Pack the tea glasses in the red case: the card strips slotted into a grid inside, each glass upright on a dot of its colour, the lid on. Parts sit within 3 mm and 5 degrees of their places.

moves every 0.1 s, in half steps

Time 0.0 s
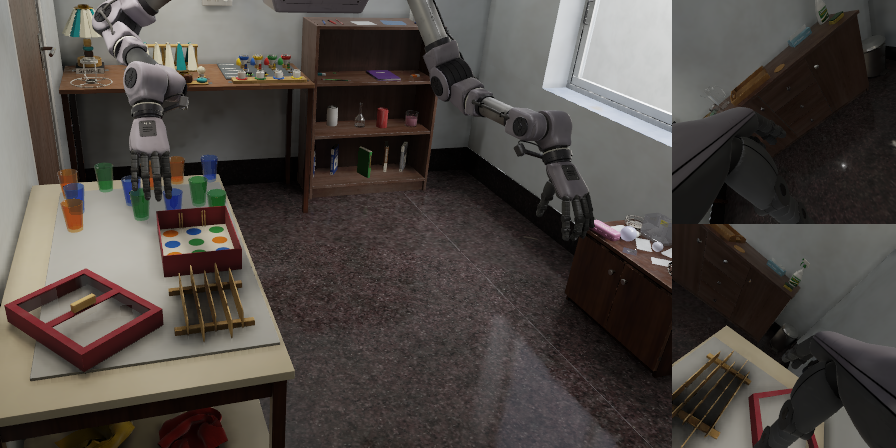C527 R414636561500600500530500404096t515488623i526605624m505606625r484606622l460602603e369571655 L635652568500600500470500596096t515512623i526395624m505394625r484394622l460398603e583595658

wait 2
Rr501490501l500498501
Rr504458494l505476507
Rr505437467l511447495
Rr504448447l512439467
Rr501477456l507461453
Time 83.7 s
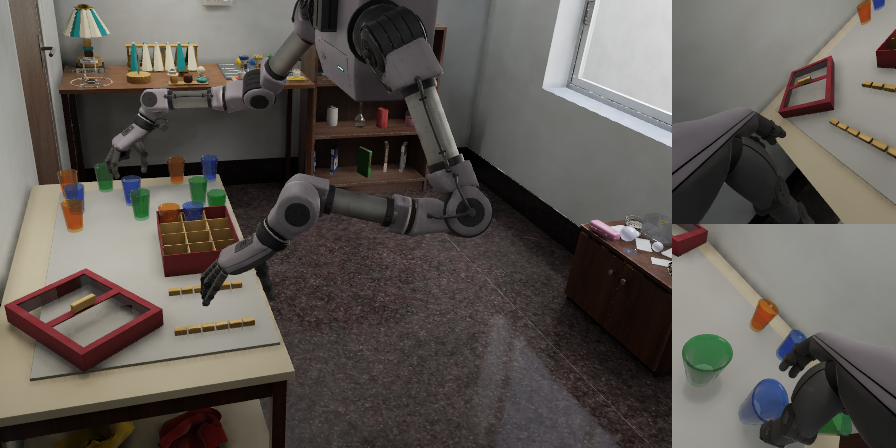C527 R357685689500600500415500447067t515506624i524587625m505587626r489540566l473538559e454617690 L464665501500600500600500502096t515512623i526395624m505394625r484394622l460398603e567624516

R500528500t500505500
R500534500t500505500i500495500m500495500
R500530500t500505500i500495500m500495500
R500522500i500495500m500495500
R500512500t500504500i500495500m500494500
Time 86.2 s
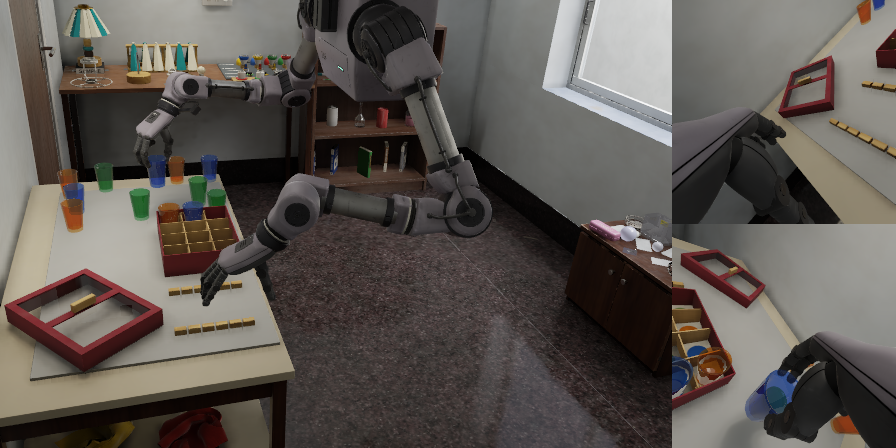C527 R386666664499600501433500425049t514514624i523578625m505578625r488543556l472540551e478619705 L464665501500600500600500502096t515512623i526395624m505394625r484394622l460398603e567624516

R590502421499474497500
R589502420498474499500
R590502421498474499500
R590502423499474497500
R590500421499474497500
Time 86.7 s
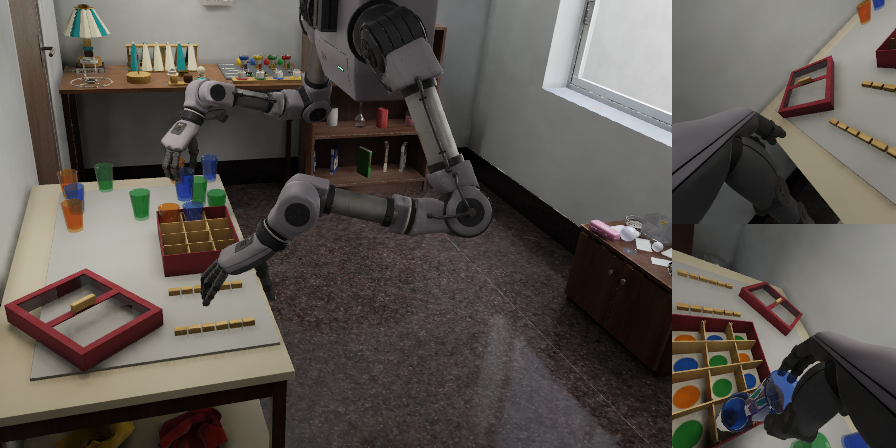C527 R409666644500600500452500412049t514514624i523578625m505578625r488543556l472540551e492627697 L464665501500600500600500502096t515512623i526395624m505394625r484394622l460398603e567624516

R589500420498474499500
R588500422500474500500t502515498
R588500422501474498500
R585504425501476498500
R568524439499480497500
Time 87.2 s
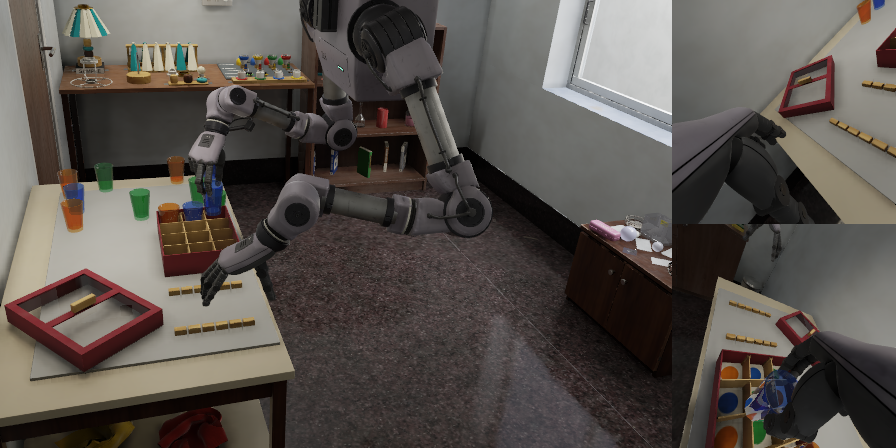C527 R432666625499600500473500404049t515514624i523578625m505578625r488543556l472540551e510637667 L464665501500600500600500502096t515512623i526395624m505394625r484394622l460398603e567624516

R552544454499484497500
R527546477
R509538492
R500522500
hold
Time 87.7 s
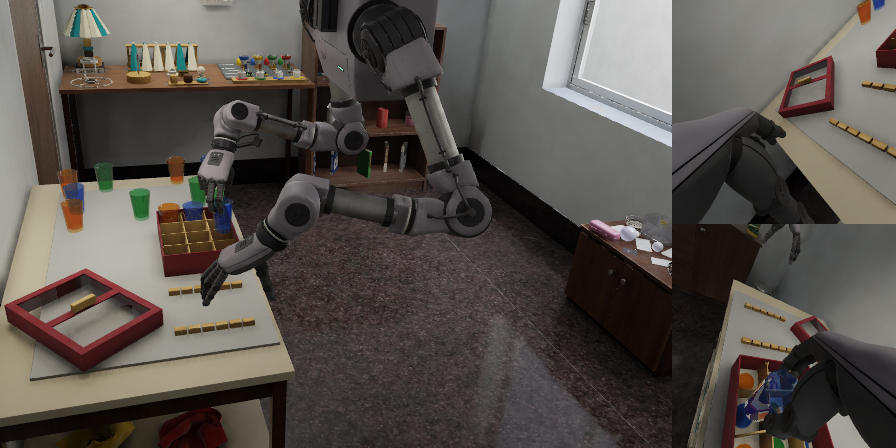C527 R437675620500600500477500403049t515514624i523578625m505578625r488543556l472540551e518636655 L464665501500600500600500502096t515512623i526395624m505394625r484394622l460398603e567624516

hold
hold
R502508501501500503500
R502520501502500505500
R502538501
R502552501
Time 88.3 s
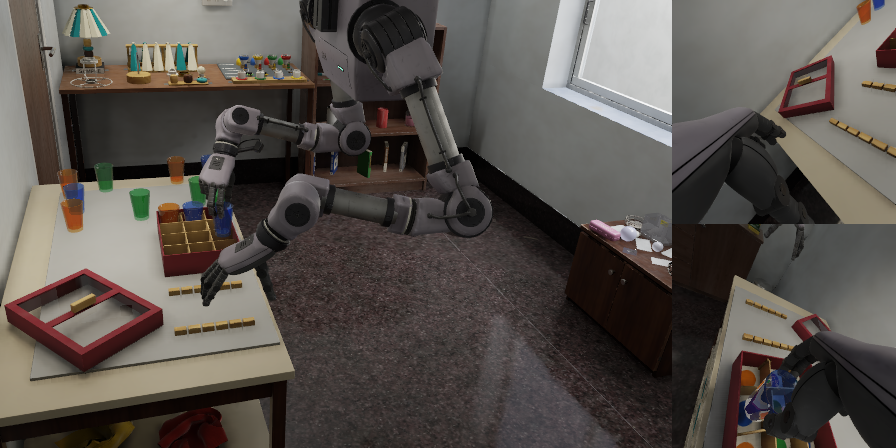C527 R437680620498600501477500403049t515514624i523578625m505578625r488543556l472540551e519636654 L464665501500600500600500502096t515512623i526395624m505394625r484394622l460398603e568624516

R501556503
R502552501
R500536500
R500522500
R498510499
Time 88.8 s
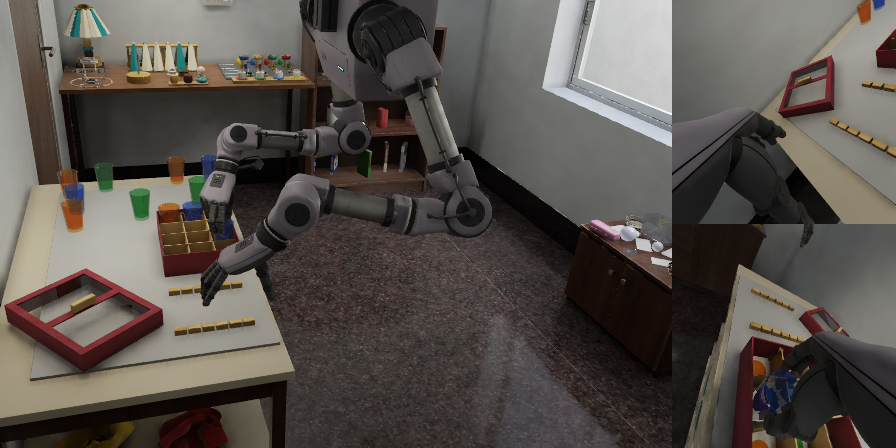C527 R437691621498600501477501403049t515514624i523578625m505578625r488543556l472540551e519636656 L464665501500600500600500502096t515512623i526395624m505394625r484394622l460398603e567624516

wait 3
Rt501507499i500496500m500496499
R500502500t499500500i500499500m500499500
Rt500499500i500501500m500501500
hold
Rt501500500i500502500m500502500
R500498500t500499500
R500488500t500496500i500505500m500505500
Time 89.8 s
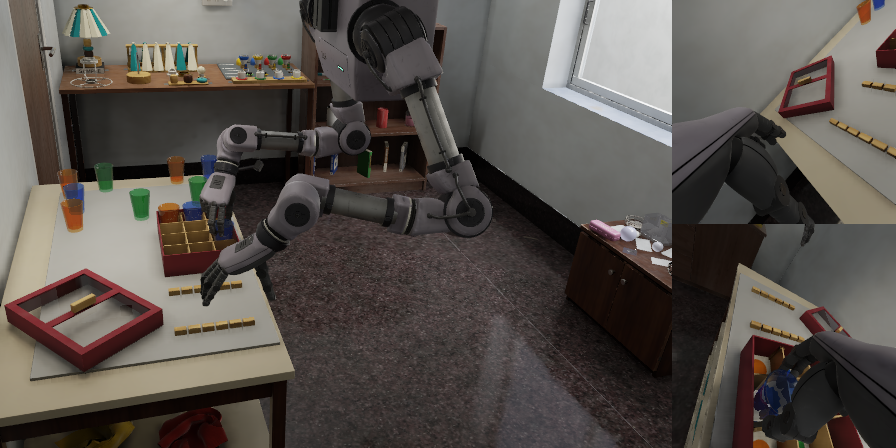C527 R437691621498600501477501403053t515511624i523579625m505579625r488543556l472540551e519636656 L464665501500600500600500502096t515512623i526395624m505394625r484394622l460398603e567624516

R500474500t500492500i501508500m500509500r500498505l500499504
R499448502t500494500r500499505l501498506
R497430508500504500500t500497500r500500506l501498506
R492438529500516500500m500501500r500499506l500499505
R487460550500530500500t500501500
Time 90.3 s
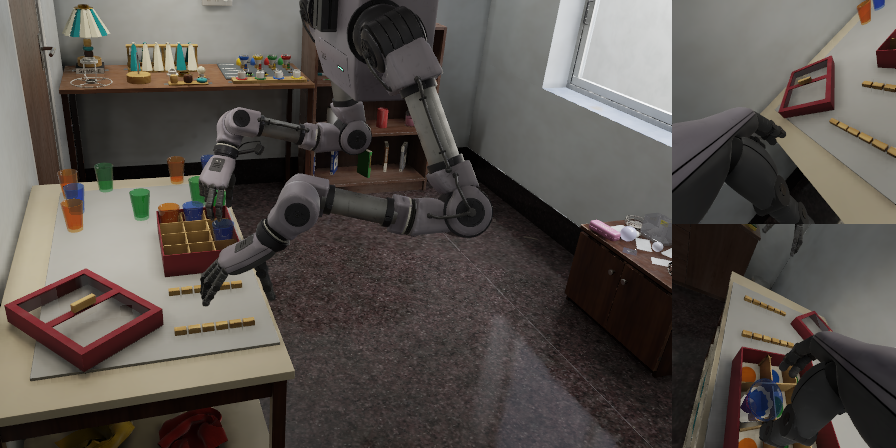C527 R436679623498600501473500404068t515505624i524587625m505588625r489541563l473538557e520635658 L464665501500600500600500502096t515512623i526395624m505394625r484394622l460398603e568624516

R484480564498536499500r500499503l500500502
R484494564498538499500
R484500566500538500500r500500501
R484500564500538500500
R482500564500536500500
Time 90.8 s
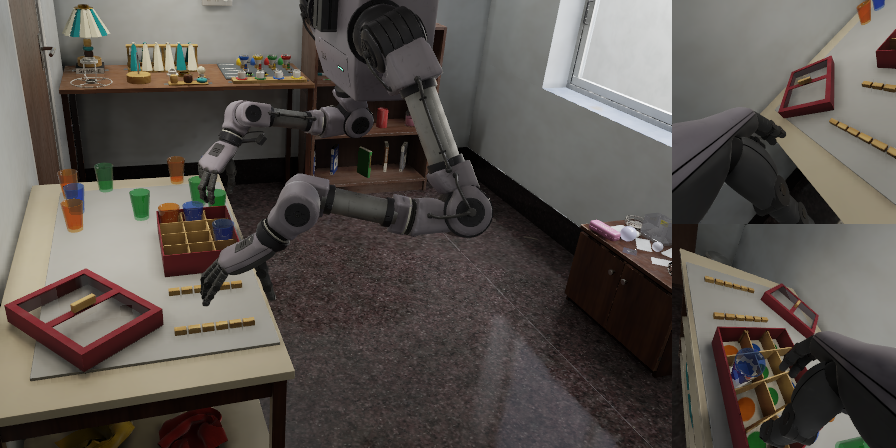C527 R432676640499600501443500418067t515506624i524587625m505588625r489540566l473538559e522630682 L464665501500600500600500502096t515512623i526395624m505394625r484394622l460398603e568624516

R482500564500536500500
R484500566500538500500
R484500564500538500500
R485502562500538500500
R485500562499538502500
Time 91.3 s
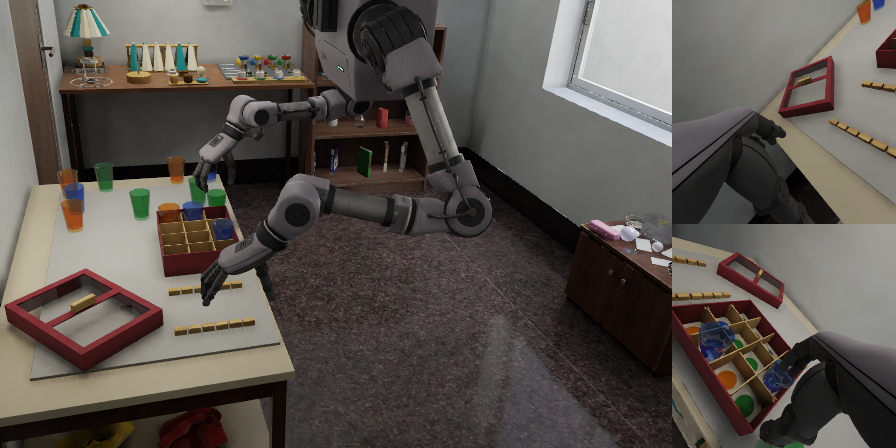C527 R428676656500600501419500441067t515506624i524587625m505588625r489540566l473538559e522620701 L464665501500600500600500502096t515512623i526395624m505394625r484394622l460398603e568624516

R484500564499538502500
R484504564500536500500
R485520556500532500500
R489534545500528500500
R495538526
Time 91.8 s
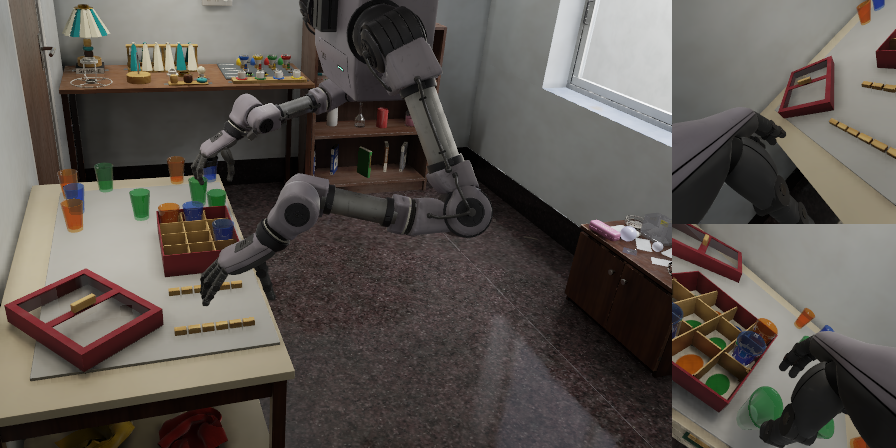C527 R424680671500600500405500468067t515506624i524587625m505588625r489540566l473538559e520613710 L464665501500600500600500502096t515512623i526395624m505394625r484394622l460398603e568624516

R497532508502506501500
hold
R501506498
hold
hold
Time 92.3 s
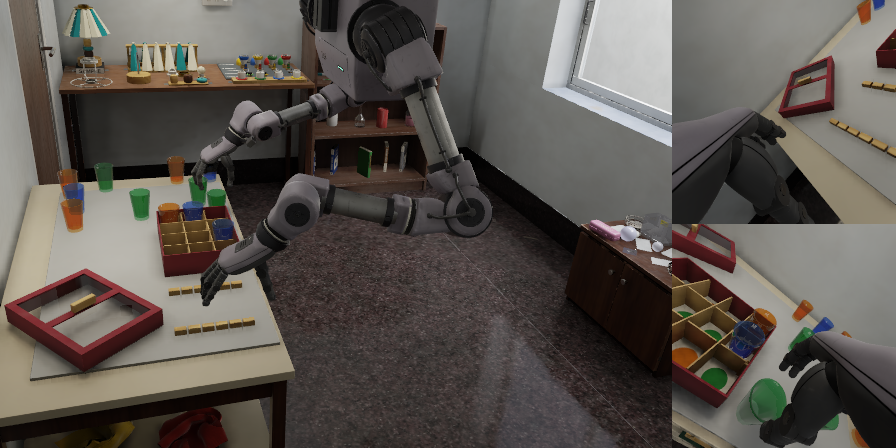C527 R424684672500600501404500470067t515506624i524587625m505588625r489540566l473538559e521616707 L464665501500600500600500502096t515512623i526395624m505394625r484394622l460398603e567624516

R501508498t500503500i500497500m500498500
R503518497t500506500i499494500m500495500
R503528497
R503534497t500505500i499495500m500495500
R501532498t500504500i500495500m500495500
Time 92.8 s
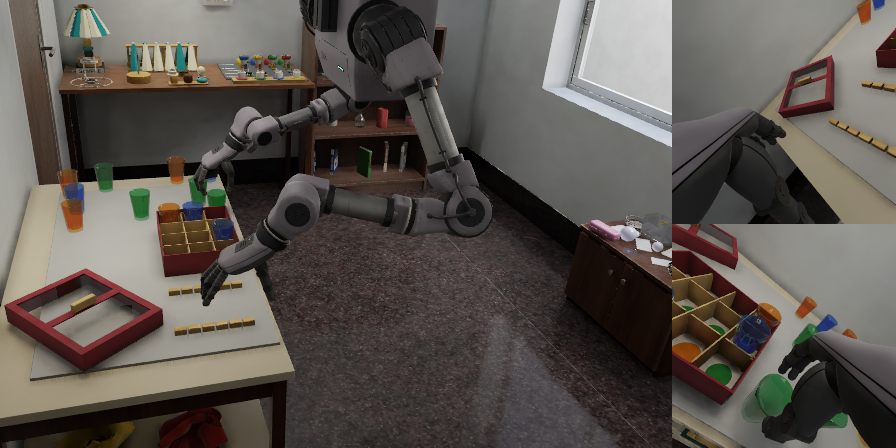C527 R424689672500600501404500470056t515511624i524581625m505583626r489540566l473538559e522619702 L464665501500600500600500502096t515512623i526395624m505394625r484394622l460398603e567624516

R500524500t500504500i500495500m500495500
R500512500t500499500i500500501m500495500
Ri500501500m500495500
Rt500503500i500498500m500499500
Rt500511499i500495499m500498499r500500498l500500499
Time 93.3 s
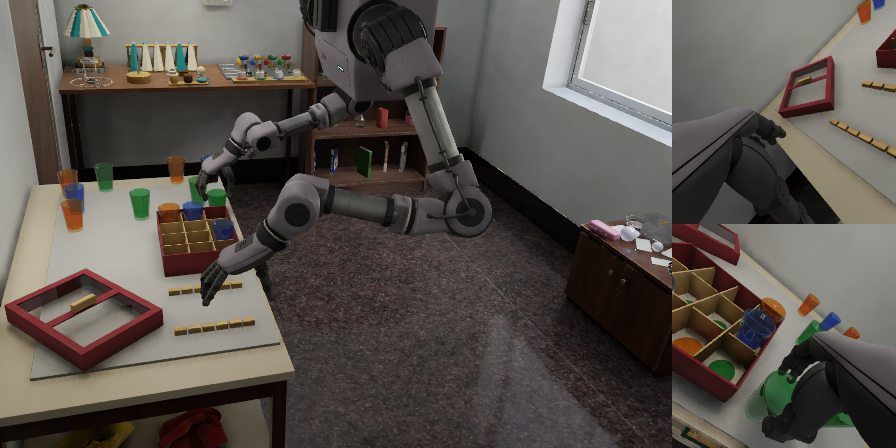C527 R424692672500600501404500470052t515511624i523579625m505577626r489540566l473538559e523621700 L464665501500600500600500502096t515512623i526395624m505394625r484394622l460398603e567624516

Rt501517498i499493499m500496498r500500497l500500497
Ri500493499m500494498
Rt501515498i499492499m500492498r500500497
R498498499r500500497l500500498
R498488499l500500498
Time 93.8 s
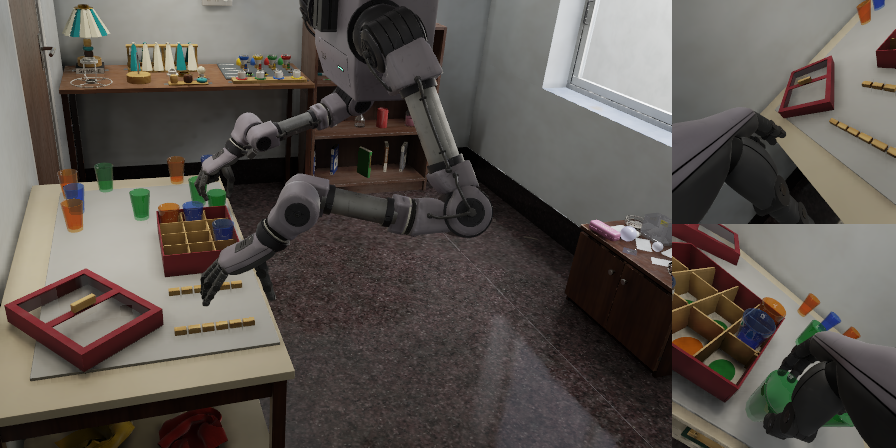C527 R425692672500600501404500471049t515514624i523578625m505578625r489540562l473538556e523621700 L464665501500600500600500502096t515512623i526395624m505394625r484394622l460398603e568624516

R500472500r500500497l500500498
R499448502l500501498
R499424502
R497406501498498499500r500501498l500501498
R499400496498492499500
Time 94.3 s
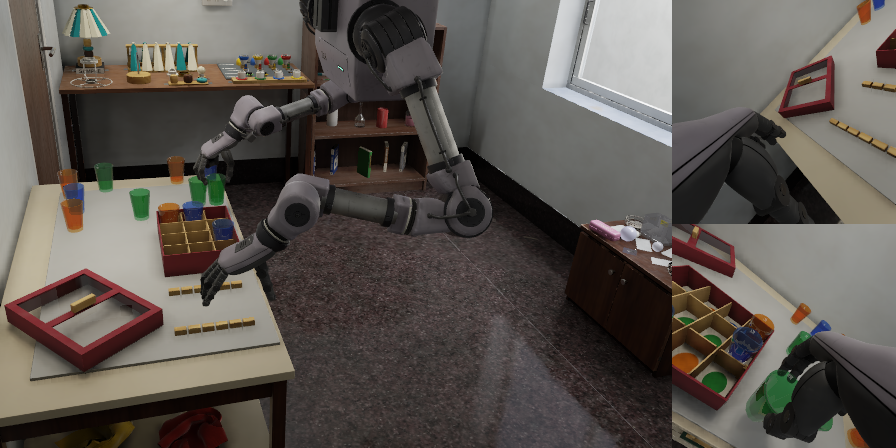C527 R424677672500600500405500470049t515514624i523578625m505578625r489540559l473539553e520611712 L464665501500600500600500502096t515512623i526395624m505394625r484394622l460398603e568624516

R503424486500480500500
R504454476500470500500r500501498l500501499
R503482473500464500500
R503492473500462500500
R502498475500462500500
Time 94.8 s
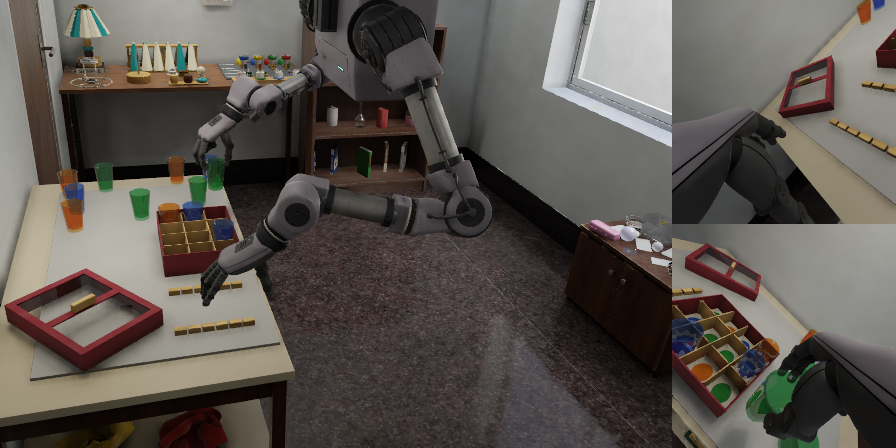C527 R425666666499600501415500447049t515514624i523578625m505578625r488542556l472540551e510598726 L464665501500600500600500502096t515512623i526395624m505394625r484394622l460398603e568624516

R503498473498462499500
R503498473498462499500
R503500473500462500500
R503500473501462498500
R503500473501464498500
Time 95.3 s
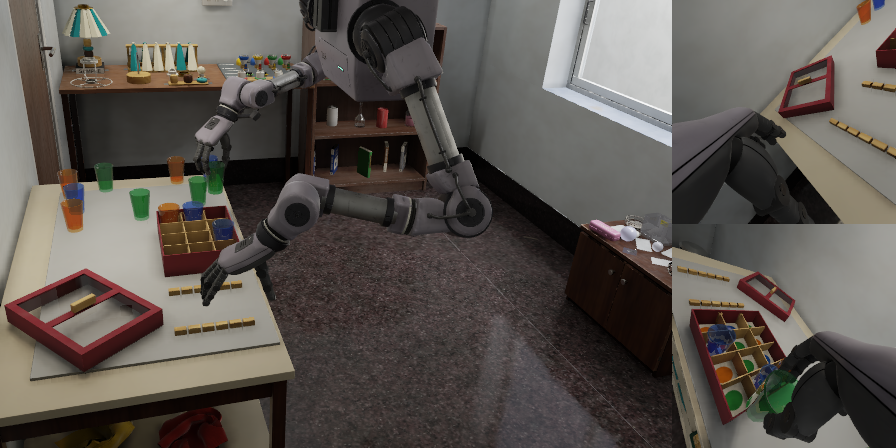C527 R426666660500600500438500421049t515514624i523578625m505578625r488542556l472540551e505600726 L464665501500600500600500502096t515512623i526395624m505394625r484394622l460398603e567624516

R502500475500464500500
R503500473500462500500
R502502475500462500500
R501508477498464499500
R503526480498468499500
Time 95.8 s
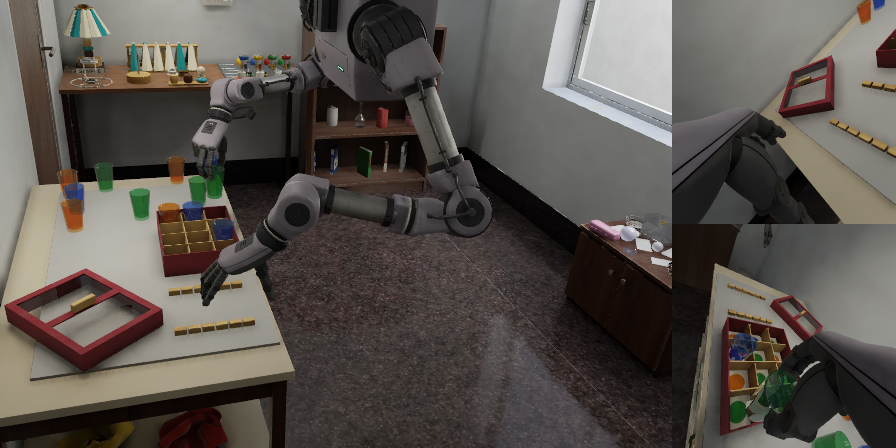C527 R427667653499600500467500406049t515514624i523578625m505578625r488542556l472540551e501608720 L464665501500600500600500502096t515512623i526395624m505394625r484394622l460398603e567624516

R501542484501476498500
R501544490
R501534496500496500500
R501518503
hold
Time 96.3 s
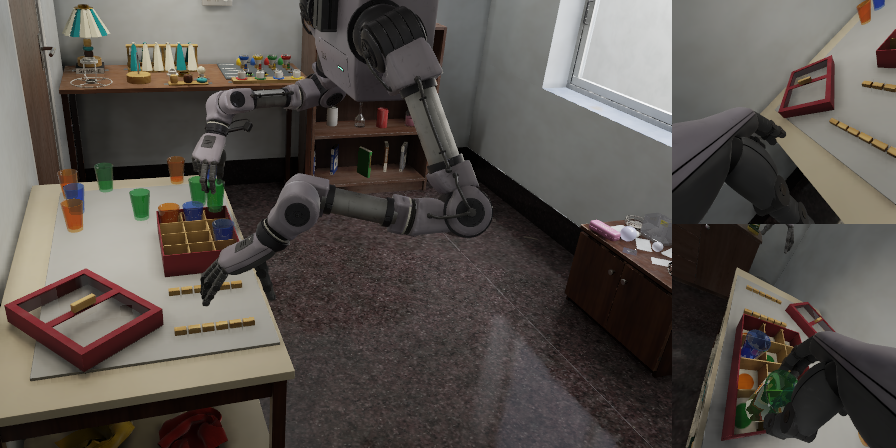C527 R427675651500600500478500402049t515514624i523578625m505578625r488542556l472540551e503618709 L464665501500600500600500502096t515512623i526395624m505394625r484394622l460398603e567624516

hold
hold
R502508501
R504520501
R504540499
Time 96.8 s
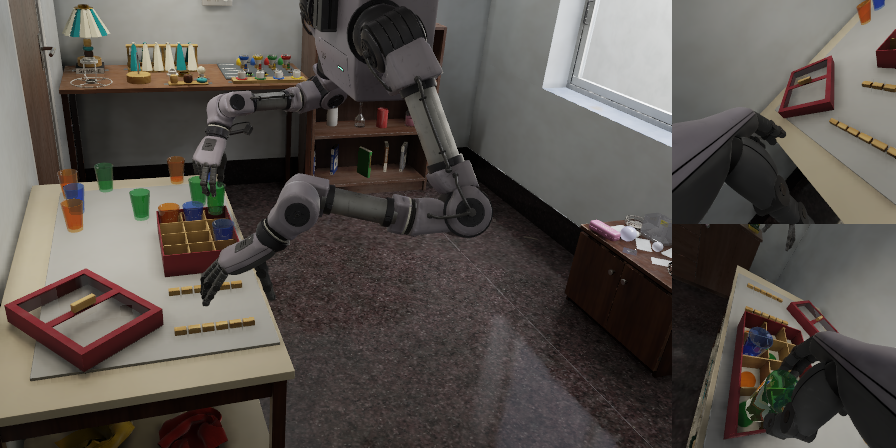C527 R428678651500600500478500402049t515514624i523578625m505578625r488542556l472540551e504619708 L464665501500600500600500502096t515512623i526395624m505394625r484394622l460398603e567624516

R501552498
R501556498
R500552500
R500536500
R499522502
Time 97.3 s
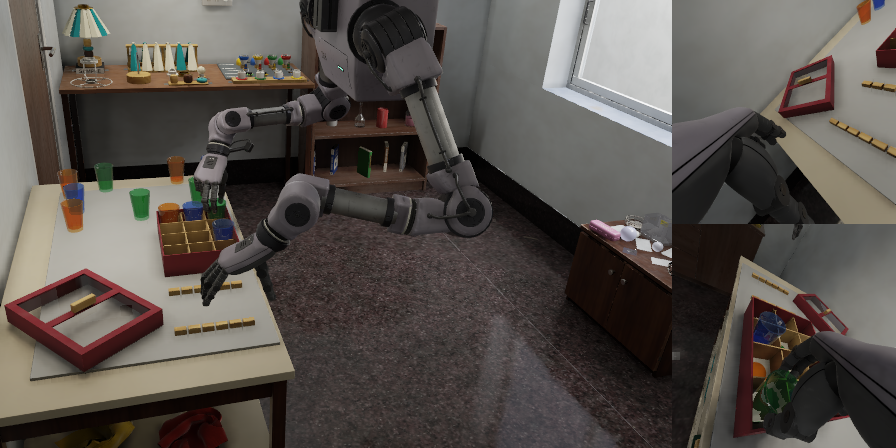C527 R428691651500600500478500403049t515514624i523578625m505578625r488542556l472540551e506625699 L464665501500600500600500502096t515512623i526395624m505394625r484394622l460398603e568624516

hold
R500502500
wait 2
R500502500t501511499i500494499m500495499r500501500
Rt500504500i500498500m500498500
Rt500499500i500501500m500501500r500499500
Rr500499500
Rt500499500i500501500m500501500
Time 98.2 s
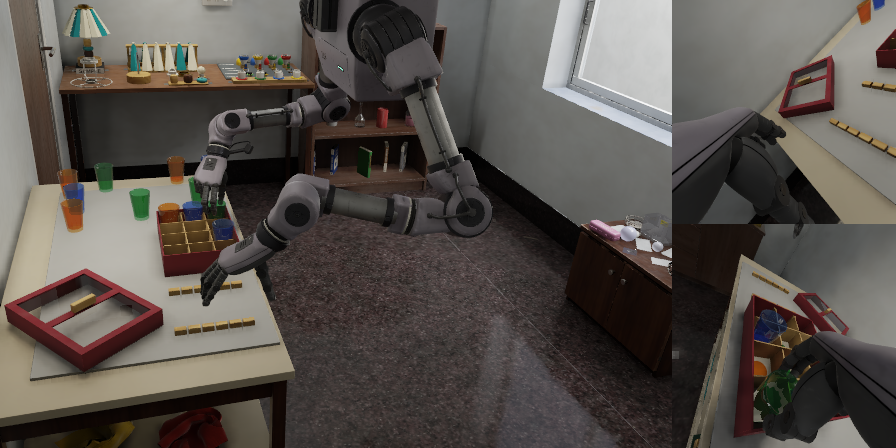C527 R428692651500600500478500403052t515513624i523579625m505579625r488542556l472540551e506626698 L464665501500600500600500502096t515512623i526395624m505394625r484394622l460398603e567624516

R499498502i500501500m500501500
R500488500t500497500i500503500m500503500
R499472502t500494500i501507500m500507500r500499503l500499502
R499446504t500494500i501508500m500507500r500499505l500499504
R494428511500504500500r500499508l501498505
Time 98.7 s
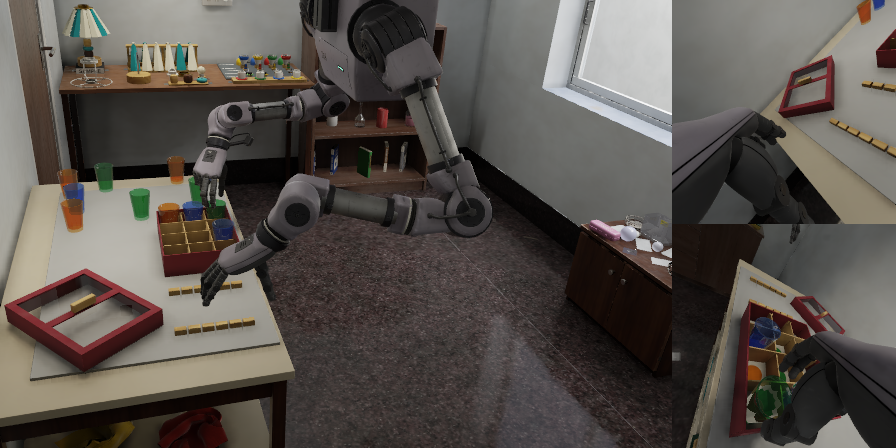C527 R427684651500600500477500403065t515507624i524586625m505586625r489541559l473539554e505623702 L464665501500600500600500502096t515512623i526395624m505394625r484394622l460398603e568624516

R478438539500516500500r500499506l500499505
R462462567500528500500m500501500r500500505l500499504
R454484586500536500500
R452494589500538500500
R452500589500538500500r500500501l500500501
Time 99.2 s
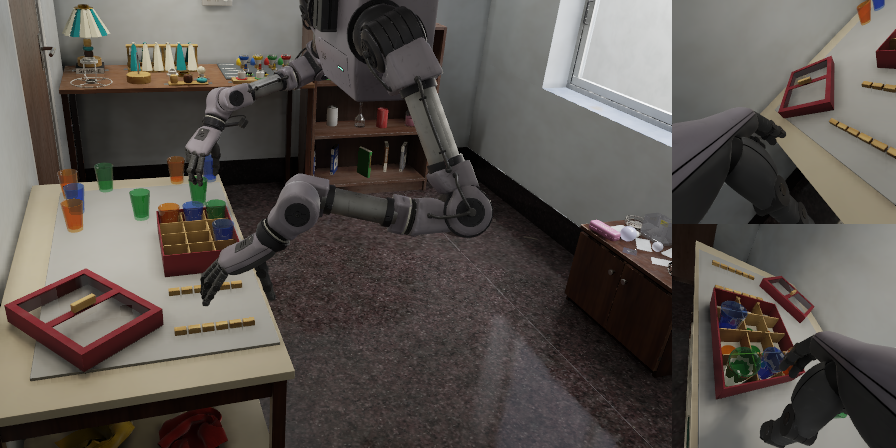C527 R417676670500600500452500412067t515506624i524588625m505588625r489540566l473538559e497603724 L464665501500600500600500502096t515512623i526395624m505394625r484394622l460398603e568624516

R451500593500540500500
R452500591499538502500
R451500593499538502500
R449502594500538500500
R450502591502538501500
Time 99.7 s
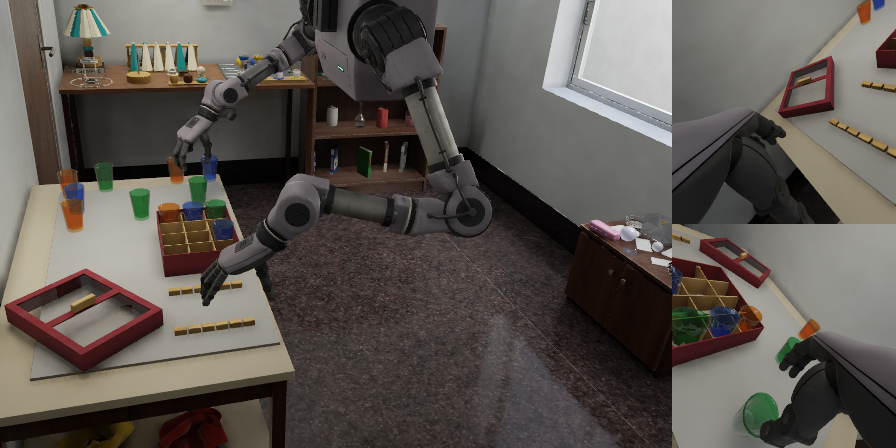C527 R404676694501600499425500434067t515506624i524588625m505588625r489540566l473538560e488586732 L464665501500600500600500502096t515512623i526395624m505394625r484394622l460398603e568624516

R452500589502538501500
R452500589502538501500
R451500593502540501500
R452502591502538501500
R452502591500538500500
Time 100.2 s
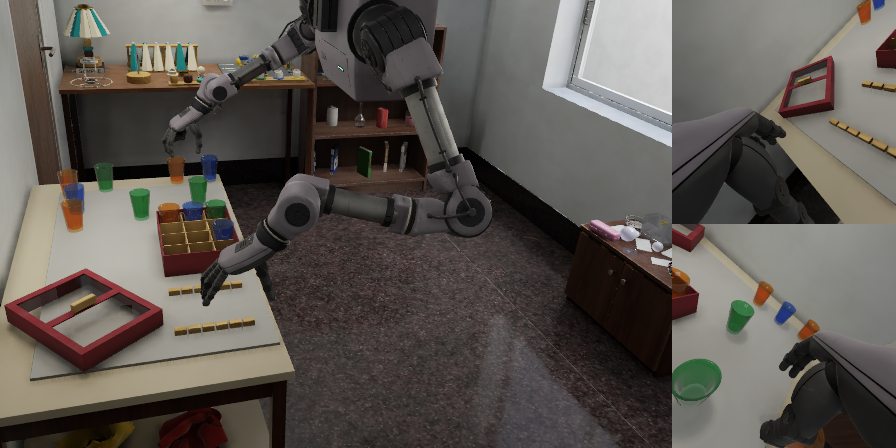C527 R392676717500600500407500463067t515506624i524588625m505588625r489540566l473538560e485586732 L464665501500600500600500502096t515512623i526395624m505394625r484394622l460398603e568624516

R450502591500538500500
R449502593502540501500
R452506589502538501500
R463526570502530501500
R476548547502520501500
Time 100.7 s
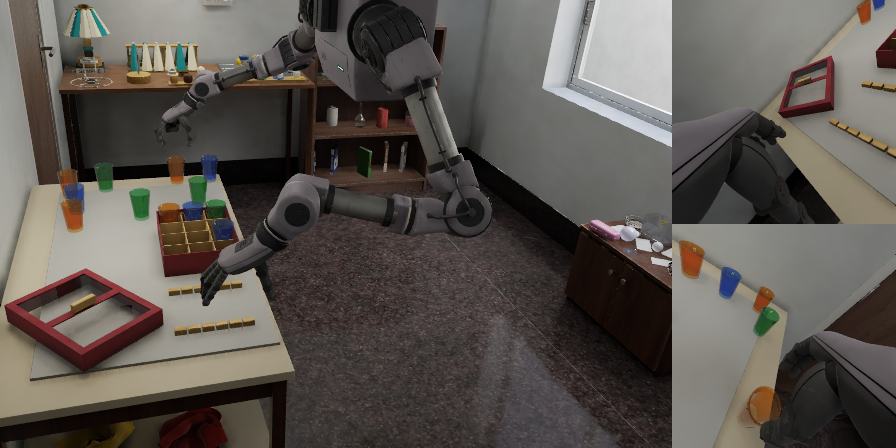C527 R380679739500600499400500494067t515506624i524588625m505588625r489540566l473538560e478597725 L464665501500600500600500502096t515512623i526395624m505394625r484394622l460398603e568624516

R488554521
R497540503503502499500
R500522500
hold
hold
hold
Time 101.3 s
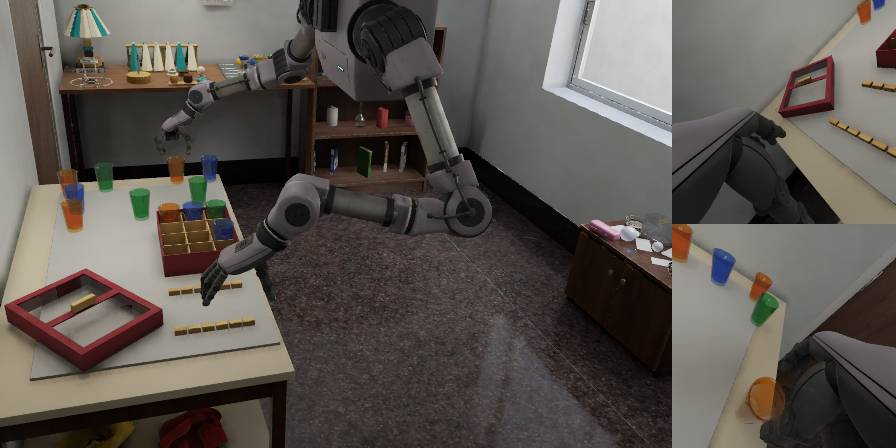C527 R380686741500600500400501496067t515506624i524588625m505588625r489540566l473538560e474605718 L464665501500600500600500502096t515512623i526395624m505394625r484394622l460398603e567624516

hold
hold
R499508496t500504500i500496500m500497500
R501516492t500506500i499494500m500495500
R501528492m500495500
R499534496499502502500t500505500i499495500m500495500
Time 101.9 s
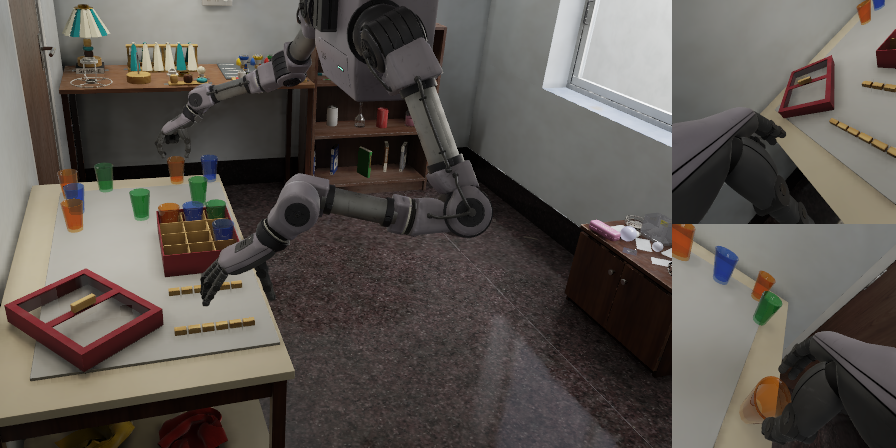C527 R380689739501600500400501496058t515510624i524583625m505583625r489540566l473538560e473607716 L464665501500600500600500502096t515512623i526395624m505394625r484394622l460398603e567624516

R499532497t500504500i500495500m500495500
R501524498500500500500t500499500i500495500m500495500
R500514500t500499500i500495500m500495500
Ri500495500m500500501
Ri500499500m500501500
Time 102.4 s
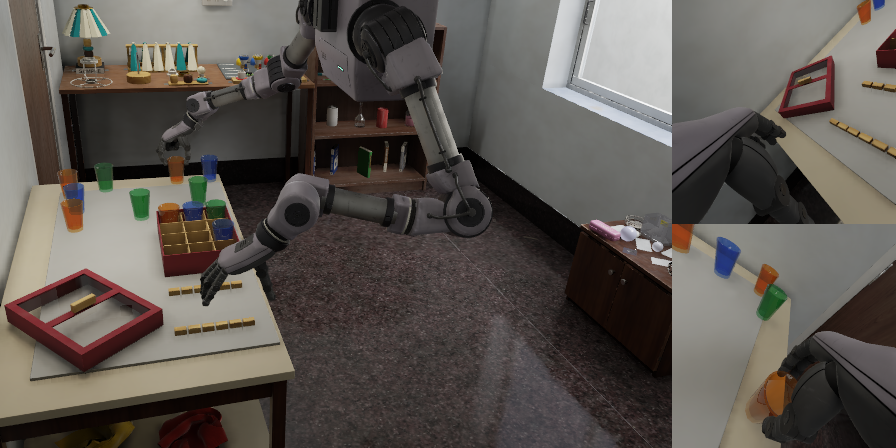C527 R379694739500600500400500496052t515510624i523576625m505578625r489540566l473538560e470610712 L464665501500600500600500502096t515512623i526395624m505394625r484394622l460398603e568624516

Rt501507500i500499500m500498499r500500499
Rt501513499i500497499m500494498r500500497l500500498
Rt501516498i500494499m500493498
Ri499493499r500500497l500500497
R500496500t500515498i499492499m500492498r500500497
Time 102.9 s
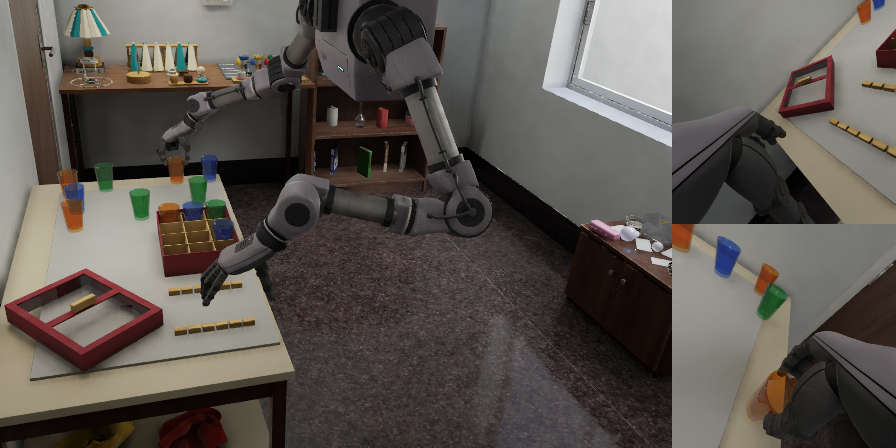C527 R380695739500600500400500496048t515514624i523577625m505577625r489540563l473538557e470610712 L464665501500600500600500502096t515512623i526395624m505394625r484394622l460398603e567624516

R499486502m500492499l500500498
R499472502r500500497l500500498
R499446502r500501497l500500498
R500422500
R499400502t502514498r500501497l500501498
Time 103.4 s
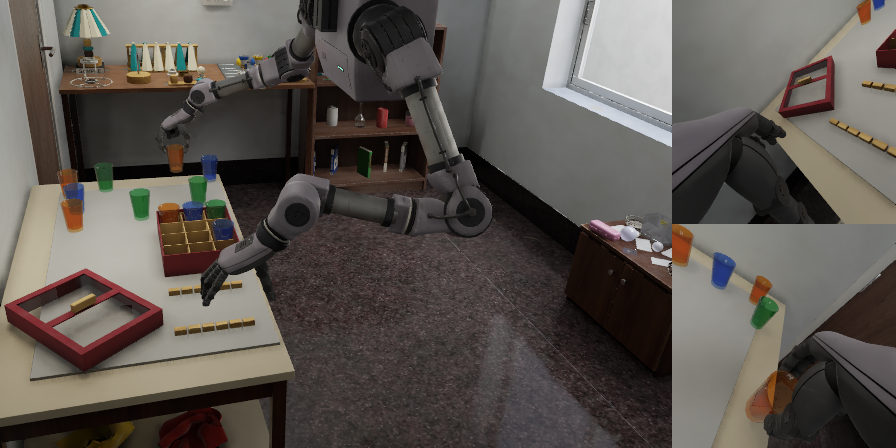C527 R380682739500600500400500496048t514514624i523576625m505577625r488541558l473538554e475604719 L464665501500600500600500502096t515512623i526395624m505394625r484394622l460398603e568624516

R500398494
R504414463500496500500
R511440430500490500500r500501499l500501498
R520472403498488499500
R525492395498486499500
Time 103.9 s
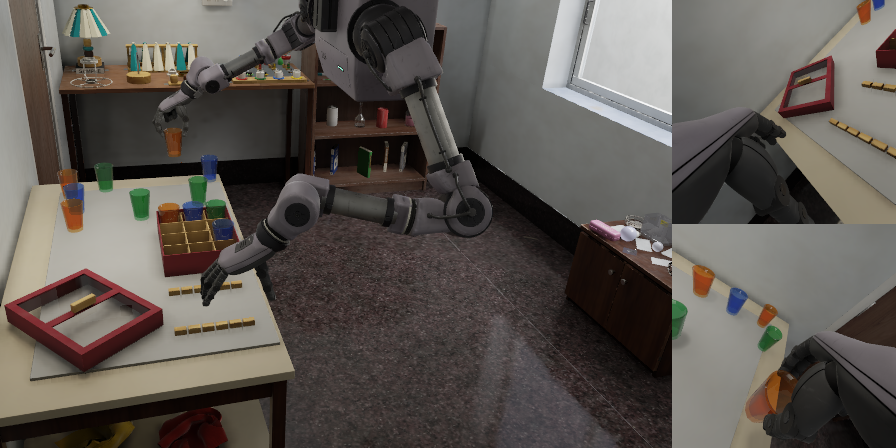C527 R383666725500600501401500490048t515514624i523576625m505577625r488542556l472539551e480583732 L464665501500600500600500502096t515512623i526395624m505394625r484394622l460398603e568624516

R531500392498484499500
R534500393498484499500
R539500399498484499500
R543500399498482499500
R544500401498482499500
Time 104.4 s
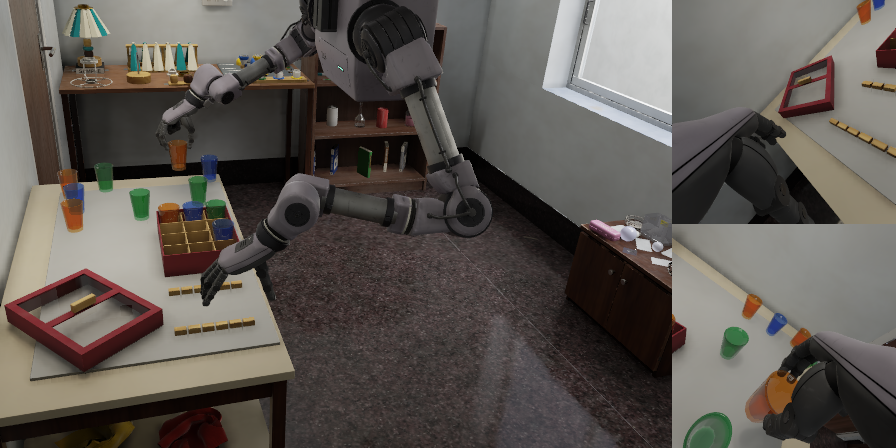C527 R392666697500600501403500475048t515514624i523576625m505577625r488542556l472539551e486587732 L464665501500600500600500502096t515512623i526395624m505394625r484394622l460398603e567624516

R547500400498482499500
R550500403498482499500
R554500404500482500500
R556500405500480500500
R556500403498480499500
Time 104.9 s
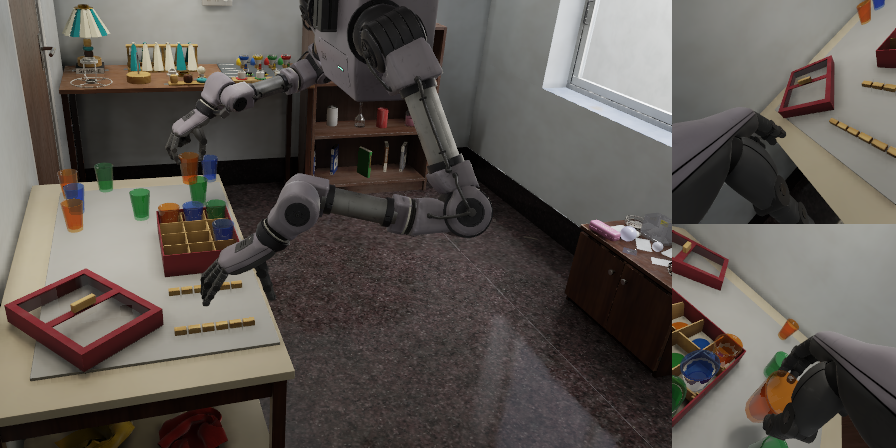C527 R406666672500600501409500459048t515514624i523576625m505577625r488542556l472539551e498605722 L464665501500600500600500502096t515512623i526395624m505394625r484394622l460398603e567624516

R558500404498480499500
R560500406498480499500
R563500408500480500500
R565500408500480500500
R565500408499482497500
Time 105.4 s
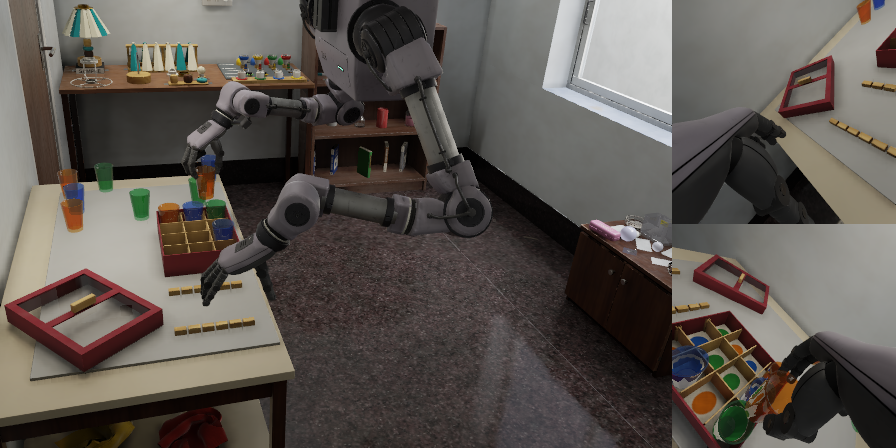C527 R422666648499600500417500444048t515514624i523576625m505577625r488542556l472539551e516627694 L464665501500600500600500502096t515512623i526395624m505394625r484394622l460398603e567624516

R561504413499482497500
R548524434500484500500t500515498m500492498l500501499
R535546455500490500500
R517548481
R504536495
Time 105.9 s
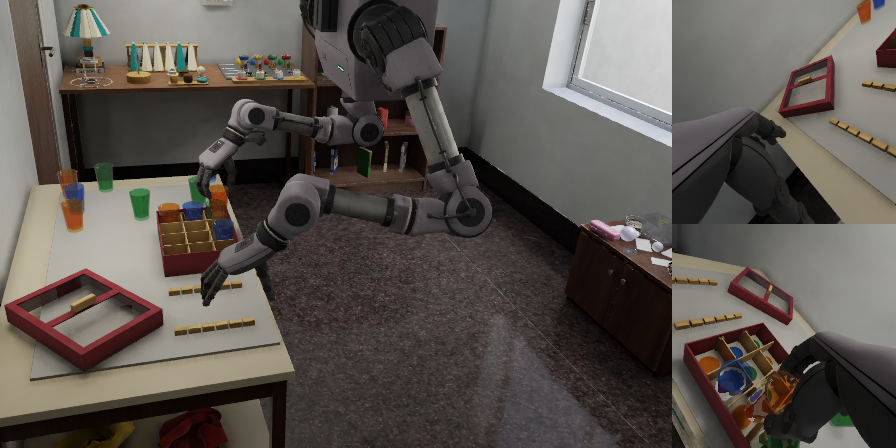C527 R432674635500600500423500437048t514514624i523576625m505577625r488542556l472540550e528632664 L464665501500600500600500502096t515512623i526395624m505394625r484394622l460398603e567624516

R499518502500498500500
hold
R500500500
hold
hold
hold
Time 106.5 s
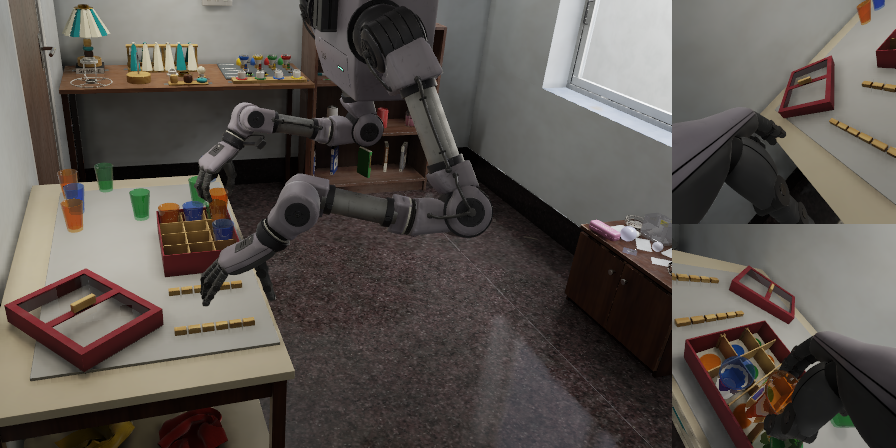C527 R432676636500600500423500436048t514514624i523576625m505577625r488542556l472540550e528632665 L464665501500600500600500502096t515512623i526395624m505394625r484394622l460398603e567624516

R503508499
R505520498501500503500
R505540498
R503554499
R500556500
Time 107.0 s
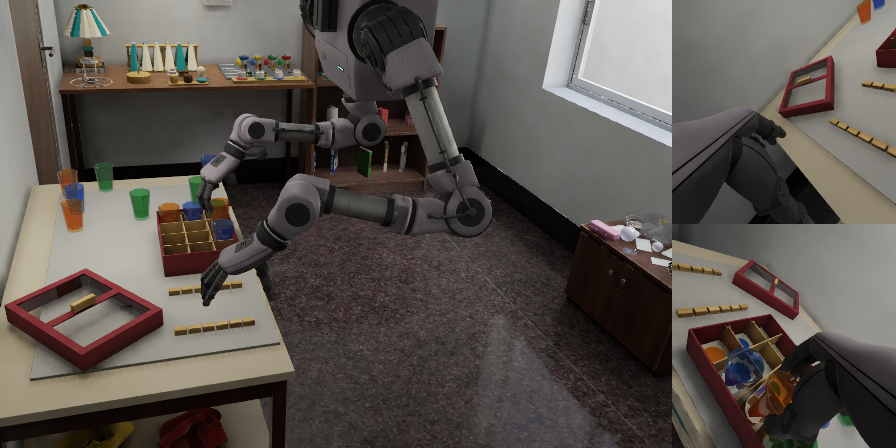C527 R432684635499600501423500436048t514514624i523576625m505577625r488542556l472540550e530632663 L464665501500600500600500502096t515512623i526395624m505394625r484394622l460398603e568624516

R500550500
R500538500
R500524500
hold
R500502500
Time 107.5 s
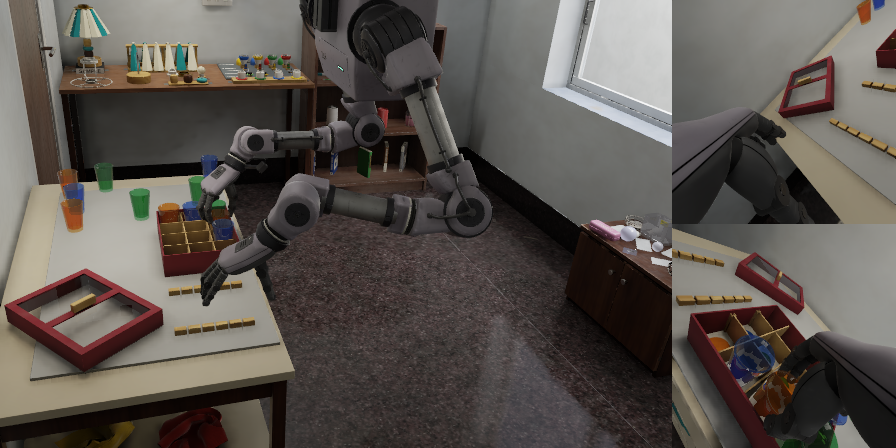C527 R432691635499600501423499436048t514514624i523576625m505577625r488542556l472540550e529632663 L464665501500600500600500502096t515512623i526395624m505394625r484394622l460398603e567624516

Rt502515499
hold
Rt502511499i500494499m500494498
R500502500t500504500i500498500m500498500
Rt499500500i500501500m500501500
Rt499500500
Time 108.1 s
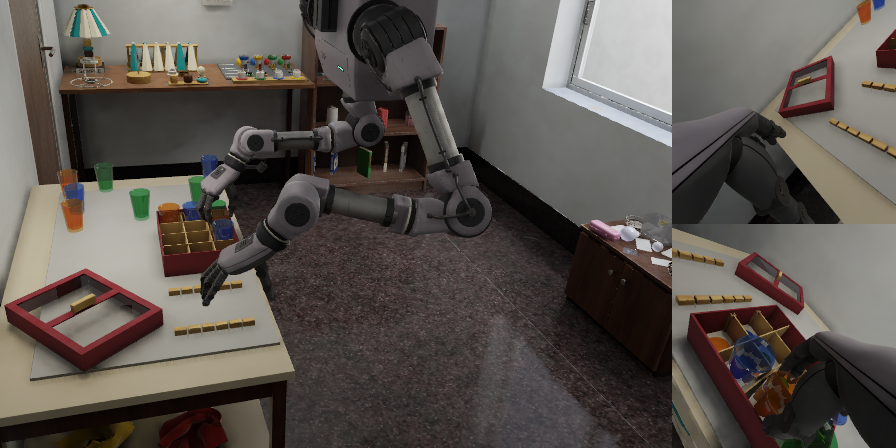C527 R432692635499600501423499436051t514512624i523577625m505578625r488542556l472540550e529632663 L464665501500600500600500502096t515512623i526395624m505394625r484394622l460398603e567624516

R500502500t500500499i500501500m500501500
Rt500499500i500501500m500501500
R500498500t500497500i500503500m500503500
R500488500t500493500i501508500m500508500r500499503l500499503
R500472500i501509500m500509500r500499505l501498505
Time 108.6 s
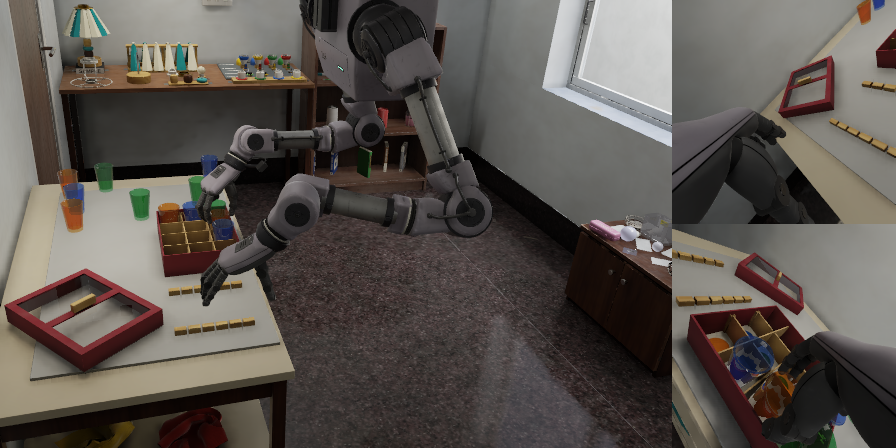C527 R432690635499600501423499436061t514507624i524583625m505584625r488542557l472540552e529632663 L464665501500600500600500502096t515512623i526395624m505394625r484394622l460398603e567624516

R499446502500502500500t501497500r500499505l501497506
R494428511500506500500r500499506l500499505
R483436537500516500500r500499505l500500504
R471460566500528500500r500499504
R465482585500536500500
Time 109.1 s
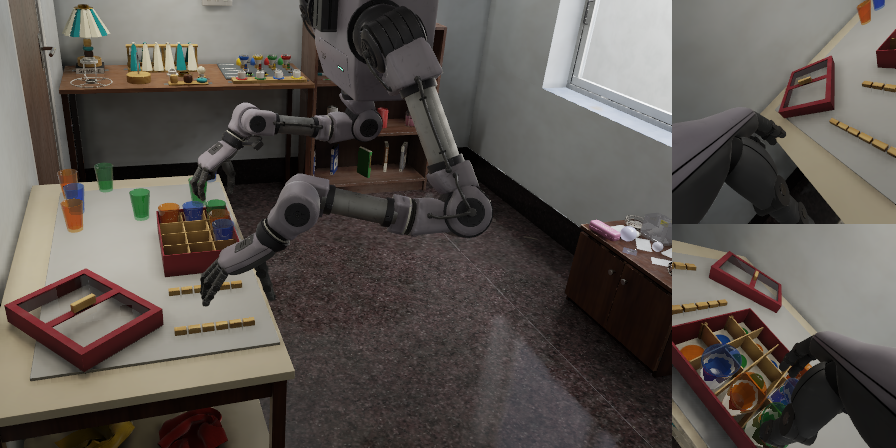C527 R428677645499600501415499448067t515506624i524587625m505588625r489540565l473538559e528631672 L464665501500600500600500502096t515512623i526395624m505394625r484394622l460398603e568624516

R462494586498538499500
R462500586500538500500
R462500586500538500500
R464500587500538500500
R462500586500538500500
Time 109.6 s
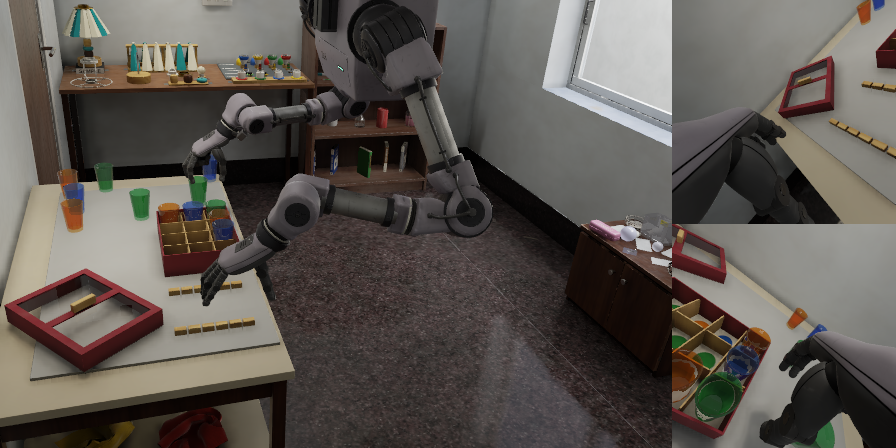C527 R418676667500600500402500479067t515506624i524587625m505588625r489540566l473538559e519622699 L464665501500600500600500502096t515512623i526395624m505394625r484394622l460398603e568624516

R462500586500538500500
R461500588500540500500
R464500587500540500500
R463504583500538500500
R469518572502532501500
